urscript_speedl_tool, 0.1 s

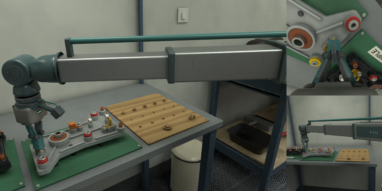R -315 388 567, 0 100 0, -29 0 -96, 0. Base. Camera 464, -1 38 92, 100 1 0

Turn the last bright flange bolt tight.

speedl(in_tool([-0.004, 0.001, 0.001, 0.04, -0.02, 2.18]), a=5)
rq_move(255)
set_base([0.000, 0.000, 0.00])
